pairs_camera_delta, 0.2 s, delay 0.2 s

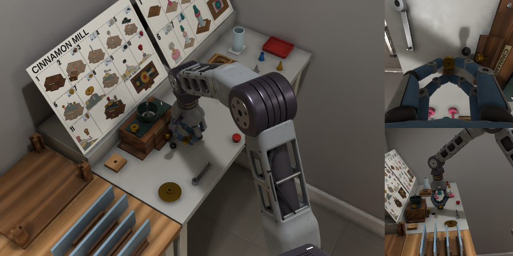R -10 22 1496, 2 62 78, -88 -36 32, 19, tips 18 -17 146, 18 18 146, -18 6 142, -18 -6 143. Camera 1194, 1 -66 -75

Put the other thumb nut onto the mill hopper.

position x=-32 y=-63 z=-7 rotation rx=-0.4 ry=-17.3 rz=-19.7 grip=-15 thumb thumb_x=+0 thumb_y=+15 thumb_z=-6 index index_x=+0 index_y=-21 index_z=-8 middle middle_x=+0 middle_y=-8 middle_z=-4 ring ring_x=+0 ring_y=+8 ring_z=-4
